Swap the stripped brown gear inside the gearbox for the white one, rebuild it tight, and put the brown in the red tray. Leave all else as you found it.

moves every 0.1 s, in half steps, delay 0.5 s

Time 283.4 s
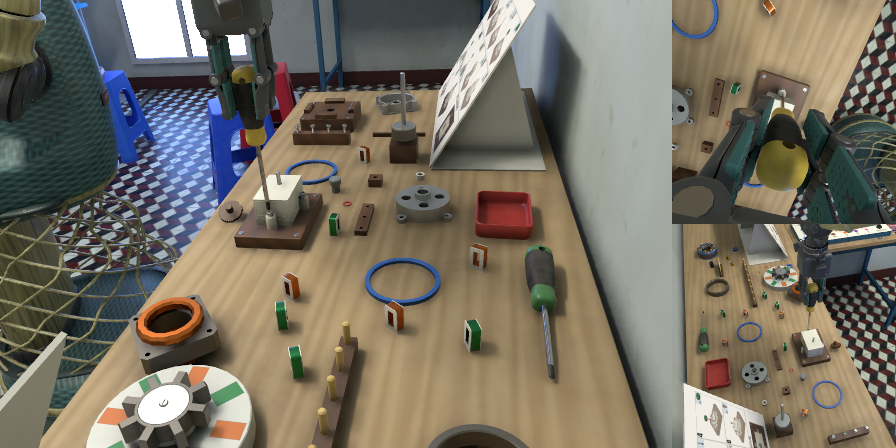C530 R469551421500600500401500515031e401449509

R498508503500572500500e547532547
R495508504500604500500e559544563
R495508504499614502500e563554567
R497508505499616502500e565560564
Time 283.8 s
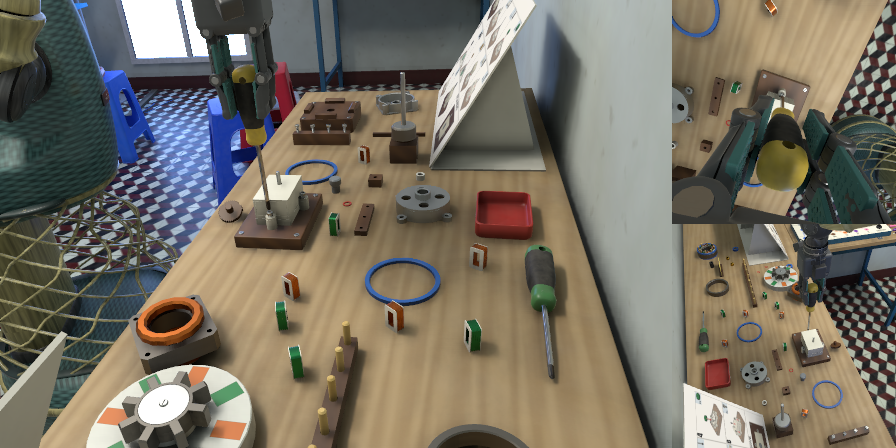C530 R469552421501600501401501516031e402450509

R499506506499616502500e565564561
R499506506500616504500
R501506507500616504500e561568550
R501506507501616503500e561572547
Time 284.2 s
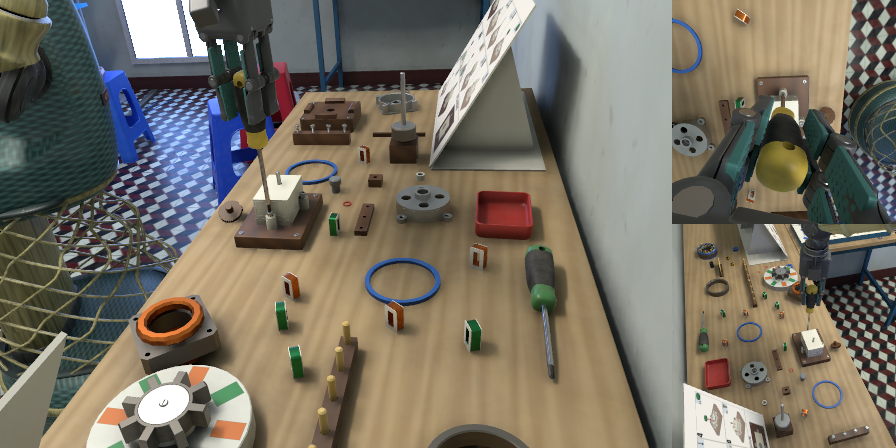C530 R468553421502600502426500567031e412457520

R502506508501616503500
R505506507501616503500e551570533
R505506507501614503500e549570527
R506506506502612501500e543566522
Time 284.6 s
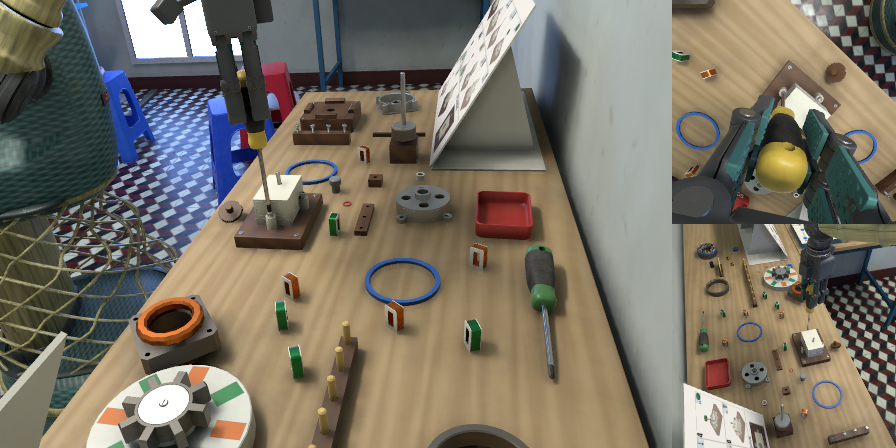C530 R468553422503600501502499600031e424470531

R505506503502610501500e540562515
R506506501503610499500e537560511
R506506501500612500500
R506506501500612500500e532560509
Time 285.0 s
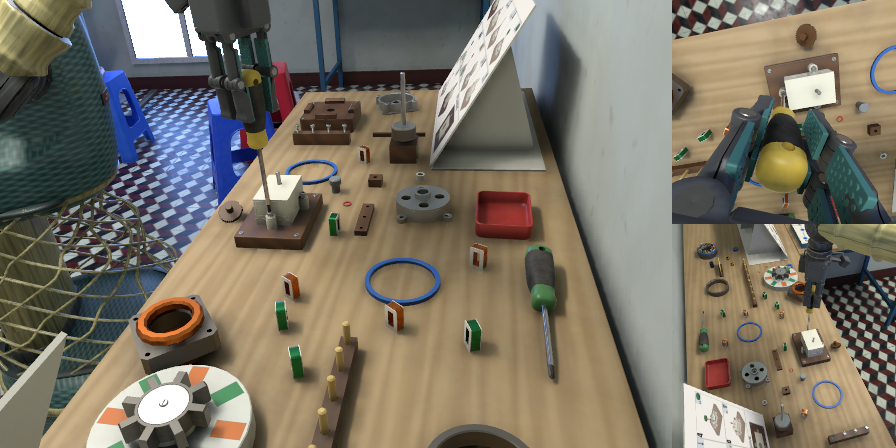C530 R468553423502600500577498564031e434484538

R507506499500610500500e532562504
R506506497500610500500e530556500
R505506496500610500500e529554498
R502506497498610499500e527554497
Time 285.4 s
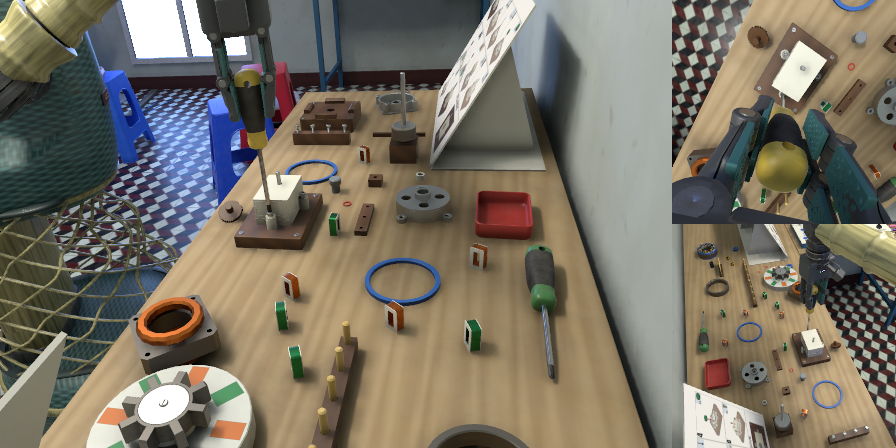C530 R469553424502600500599498488031e441496541

R502506497500610500500e525554496
R502504497500608500500
R502498497500570500500e512528495
R500488500500518500500
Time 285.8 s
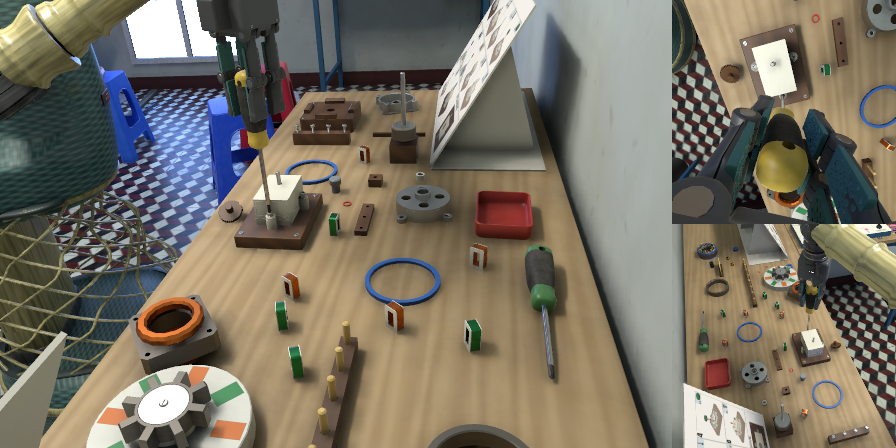C530 R470553423501600500559499419031e448507541

R501486503498462499500e492484507
R499490506498418499500e483466509
R497496505500396500500e479456509
R498498503500392500500
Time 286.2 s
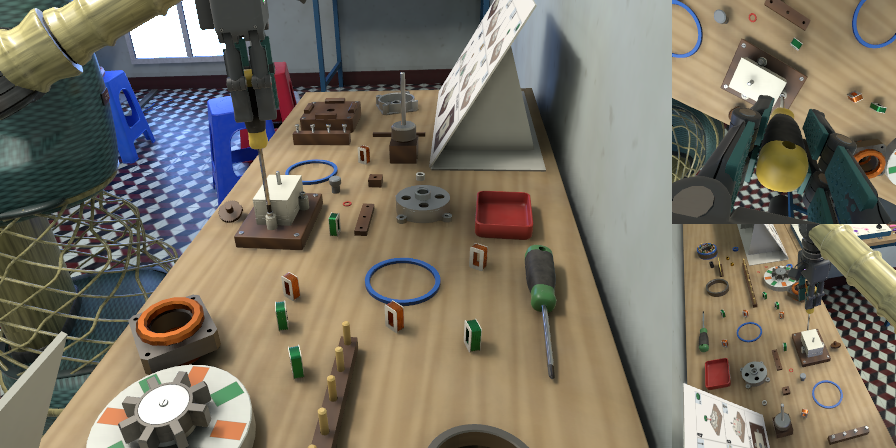C530 R471553422501600500486500401031e451515539

R496498503500392500500e475450504
R495498504498390499500
R495500504498390499500e471450502
R494496503498390499500e472452501
